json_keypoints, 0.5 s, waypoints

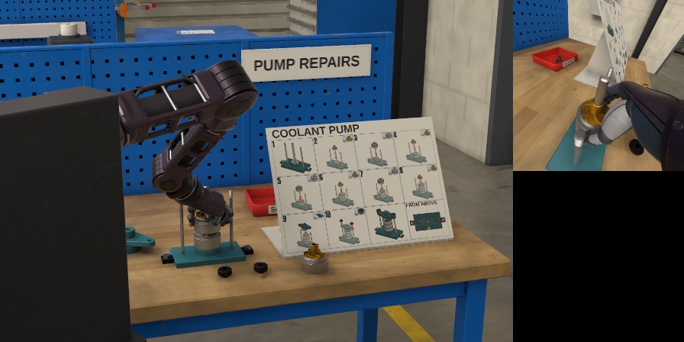R 217 -595 88, 41 -24 -88, -51 -86 0, 53, tips 14 6 104, 20 72 105, 5 72 105, -9 36 47, -18 36 43. Base. Camera -1015 493 712, 67 -68 -30, -71 -70 0
{"arm": {"points": [167.6, -565.9, 193.9, 235.2, -563.6, 88.3, 198.0, -626.1, 88.2], "thumb": [13.6, 6.3, 104.4], "index": [19.8, 71.6, 105.4], "middle": [4.9, 71.5, 105.3], "ring": [-8.7, 35.7, 46.9], "little": [-18.3, 35.6, 42.6]}, "base": [0.0, 0.0, 0.000]}

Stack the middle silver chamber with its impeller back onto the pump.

{"arm": {"points": [168.3, -566.3, 190.9, 231.6, -570.0, 85.0, 201.9, -619.9, 84.9], "thumb": [15.1, 31.2, 100.6], "index": [18.8, 59.8, 104.5], "middle": [4.7, 59.6, 103.2], "ring": [-8.9, 35.8, 46.8], "little": [-18.0, 35.6, 42.5]}, "base": [0.0, 0.1, 0.000]}
